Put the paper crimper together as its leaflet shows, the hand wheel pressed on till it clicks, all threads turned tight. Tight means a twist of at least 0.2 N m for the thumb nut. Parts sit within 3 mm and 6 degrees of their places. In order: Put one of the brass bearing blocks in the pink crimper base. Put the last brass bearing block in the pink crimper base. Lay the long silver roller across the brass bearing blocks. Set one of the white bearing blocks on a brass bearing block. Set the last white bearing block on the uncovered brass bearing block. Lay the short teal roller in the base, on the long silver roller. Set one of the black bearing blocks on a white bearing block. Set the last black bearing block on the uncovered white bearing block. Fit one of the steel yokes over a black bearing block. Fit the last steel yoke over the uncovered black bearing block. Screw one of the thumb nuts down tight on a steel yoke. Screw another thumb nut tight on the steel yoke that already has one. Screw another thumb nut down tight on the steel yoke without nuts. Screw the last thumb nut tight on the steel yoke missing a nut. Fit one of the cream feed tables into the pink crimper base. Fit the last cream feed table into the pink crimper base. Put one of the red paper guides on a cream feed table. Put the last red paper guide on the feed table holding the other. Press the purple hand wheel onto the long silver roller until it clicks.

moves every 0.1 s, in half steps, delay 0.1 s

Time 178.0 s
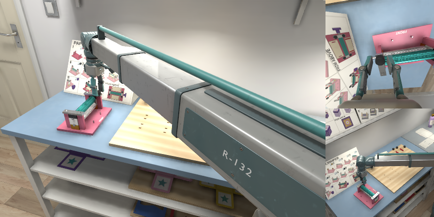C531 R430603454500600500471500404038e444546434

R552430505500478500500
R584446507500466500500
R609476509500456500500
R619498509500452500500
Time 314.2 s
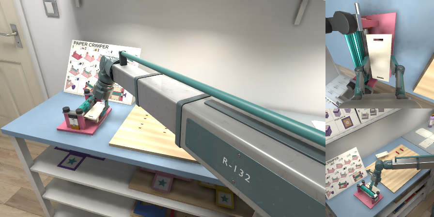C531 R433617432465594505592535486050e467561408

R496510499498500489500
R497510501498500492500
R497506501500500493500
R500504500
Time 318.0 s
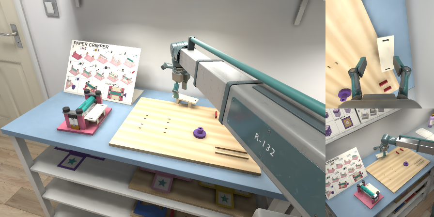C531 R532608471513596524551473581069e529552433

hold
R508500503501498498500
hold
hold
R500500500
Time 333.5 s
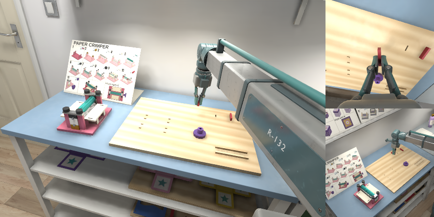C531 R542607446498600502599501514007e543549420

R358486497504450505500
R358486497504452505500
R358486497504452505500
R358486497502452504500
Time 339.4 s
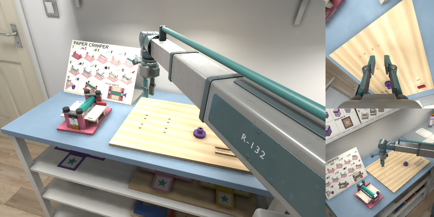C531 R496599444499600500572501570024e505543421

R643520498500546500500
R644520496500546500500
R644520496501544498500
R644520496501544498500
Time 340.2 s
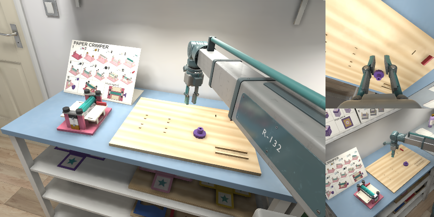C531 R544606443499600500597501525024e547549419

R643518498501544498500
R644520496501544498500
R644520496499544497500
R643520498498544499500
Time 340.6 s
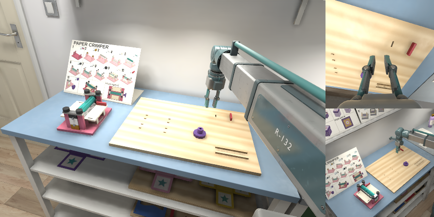C531 R568609443499600500600501500024e567551418

R630518499498540499500
R611516499501534498500
R579510500501524498500
R544506498501514498500
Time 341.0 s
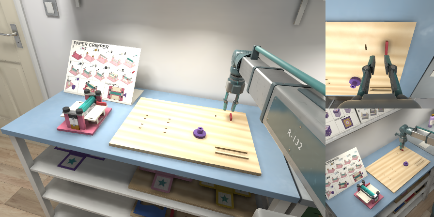C531 R587612442500600500598500479024e584554418

hold
hold
hold
R499522502500498500500
R501542503
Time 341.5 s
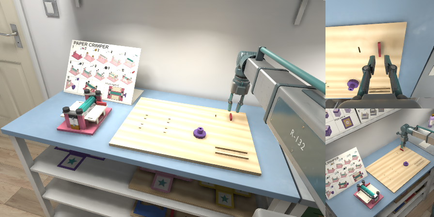C531 R589612442500600500597500476024e586555418

R501558503
R501556503500498500500
R500542500
R500526500
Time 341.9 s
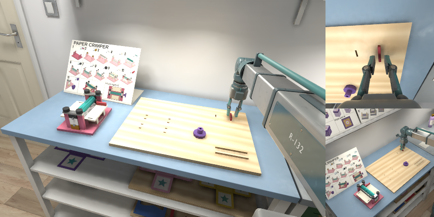C531 R590621443500600500597500478024e586562418

hold
hold
hold
R500500500500500500476
hold
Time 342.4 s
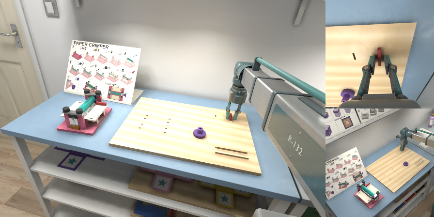C531 R590623443500600500598500478024e586564418

hold
hold
hold
hold
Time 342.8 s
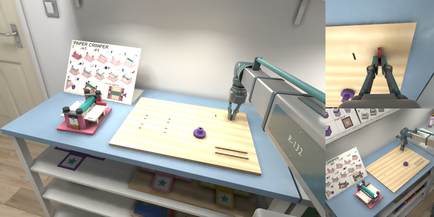C531 R590623443500600500598500478007e586564418

hold
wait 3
R496468499
R487438498500496500500
R457418493500488500500
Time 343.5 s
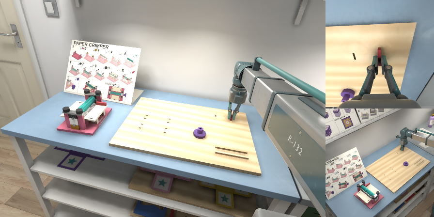C531 R589621443500600500598500478007e585560418

R425422487502478501500
R392442482502468501500
R375464480503462502500
R364480477502460504500
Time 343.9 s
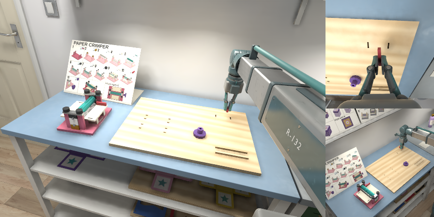C531 R577609441500600501600500491007e573551415

R361488478502458504500
R361490478502458504500
R360490477503458502500
R360488477505458503500
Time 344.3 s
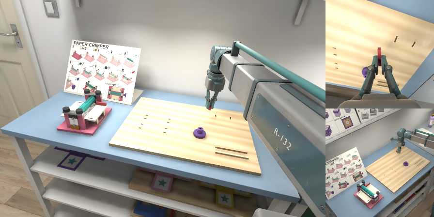C531 R554607437498600502599502515007e554549411

R360488477505458503500
R362488476502458504500
R361488478502458504500
R360488477502458504500
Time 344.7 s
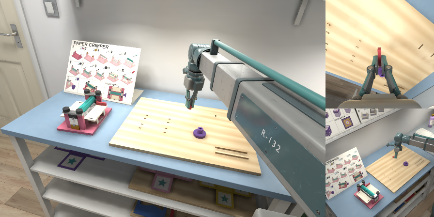C531 R530605434496600504592502538007e535547407

R360488477502458504500
R361490475502458504500
R361490475503460502500
R360490477505460503500
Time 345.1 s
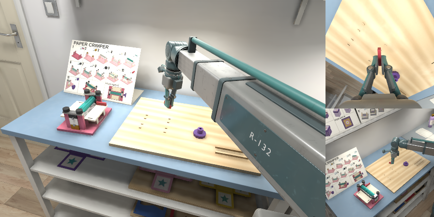C531 R510603430494600504582503557007e521546404

R360488477505458503500
R361488478502458504500
R362488476502458504500
R361488475502458504500
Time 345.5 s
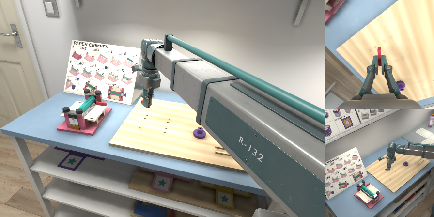C531 R484601426492600504564502577007e497544401

R360488477502458504500
R360488477502458504500
R360488477503458502500
R360488477503458502500
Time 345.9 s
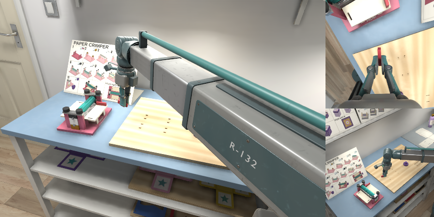C531 R460599423489599503544502590007e477543399

R362494476503460502500
R379520480502464504500
R401550483502470504500
R437572490
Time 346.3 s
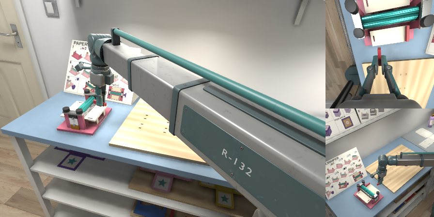C531 R441599419488599503525500597007e463543398

R466574494
R489554498
R498528499
hold
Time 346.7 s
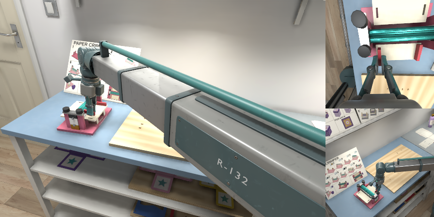C531 R432610418486599502517500599007e456552397

hold
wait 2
R500502500
R499504502
R501506503
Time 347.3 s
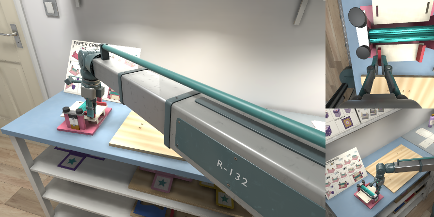C531 R433611418486599502517500599007e456554397

R501506503
R502504501499500497500
R501502498500500493500
R498502499498500484500
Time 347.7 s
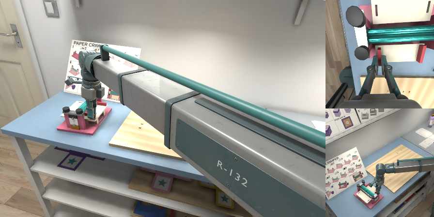C531 R433612418487599502517500599007e456554398

R497504501497500479500
R494506501496500481500
R494508501497500486500
R497508501498500492500
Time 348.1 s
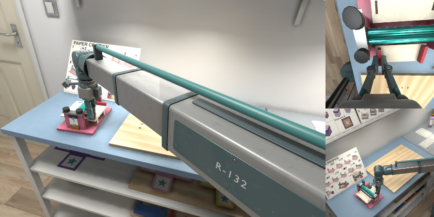C531 R432613418498600500517500599007e449555399

hold
hold
hold
R500500500500500500510
R500500500500500500509
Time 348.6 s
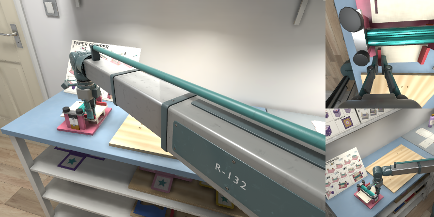C531 R432614418500600500517500599007e448555399

hold
hold
hold
hold
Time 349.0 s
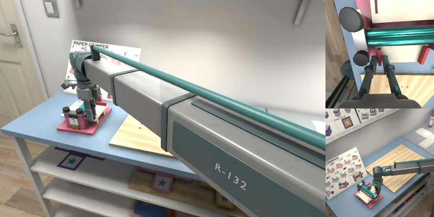C531 R432614418500600500517500599016e448555399

R500494500
R500468500
R503434499
R514400500499500497500
R533390498498500492540
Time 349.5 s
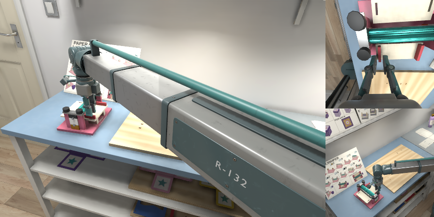C531 R433605418500600500517500599016e449548399

R569418497498500482540
R604462494494500472540
R630502492493502467540
R640524491493502464540
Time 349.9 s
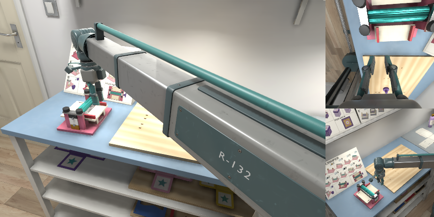C531 R444595418510599498517500599031e453539399

R643534491494502462529
R644536492492502461500
R644536492493502460500
R644536492492502461500
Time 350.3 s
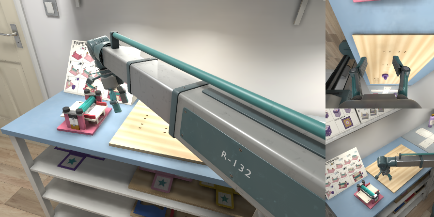C531 R471601416533594493519501598067e466547400

R643536491492502461500
R641536493492502461500
R641536493492502461500
R641534493495502461500
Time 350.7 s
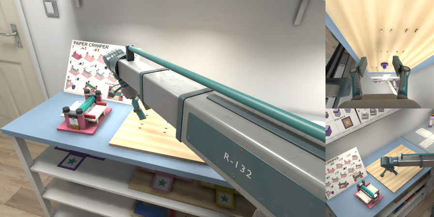C531 R494607414552585488520501598067e478557400

R643536491495500461500
R643534491494500462500
R640536491492500461500
R636534494494502462500
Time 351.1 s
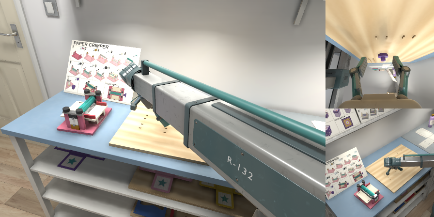C531 R515612413567573486521501598067e487565399

R619530494495502468500
R597524494496502473500
R560514496497500483500
hold
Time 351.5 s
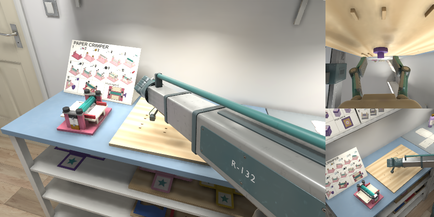C531 R535617412579559482522500598067e500578400

hold
hold
hold
R518514498
R536526493
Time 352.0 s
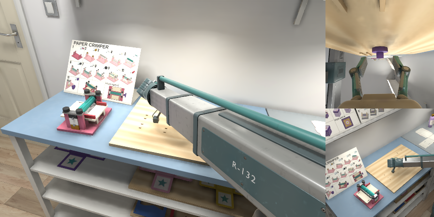C531 R536617412580558482522500598067e501579400

R549536491
R549534491
R535524494
R520514494
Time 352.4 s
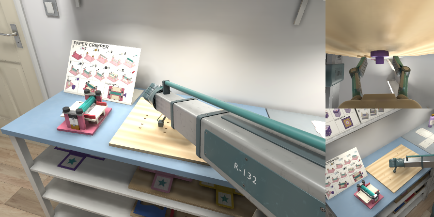C531 R543622410580558482522500598067e508584398

R509508497
hold
hold
R500500500500500500460
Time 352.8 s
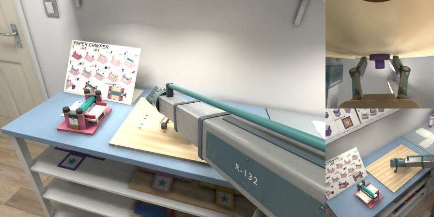C531 R545624410580558482522500598067e509584397

R500500500500500500460
R500500500500500500460
R500500500500500500460
R500500500500500500460
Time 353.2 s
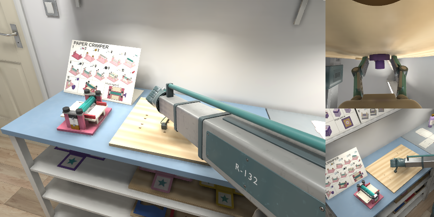C531 R545624410580558482522500598051e509584397

R500500500500500500490
R500500500500500500490
R500500500500500500490
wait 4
R500488500502500508500
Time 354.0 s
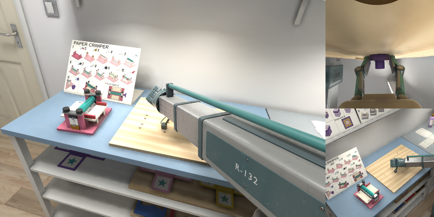C531 R545624410580558482522500598050e509584397

R500476500505500518500
R503474499506500530500
R503482499508500539500
R503490499509500544500
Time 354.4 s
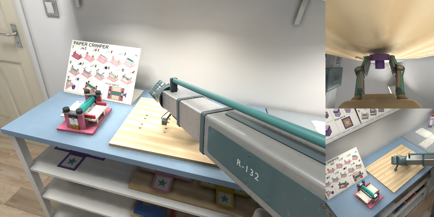C531 R546620410571569484522500598050e514576396

R500494500511500548500
R500496500511500548500
R500496500511500548500
R502496501511500548500
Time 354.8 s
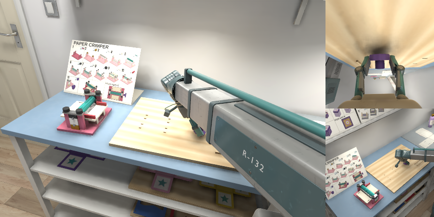C531 R546619410550586489522500598050e524567392

R503496499510500550500
R503496499510500550500
R501496498510500550500
R500496500511500548500
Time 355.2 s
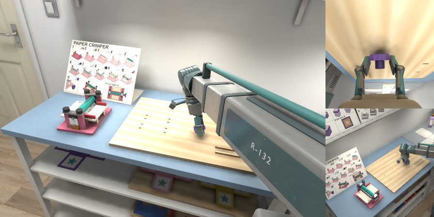C531 R546619410523597495522500598050e538561388

R500496500511500548500
R502496501511500548500
R502496501511500548500
R502498501511500548500
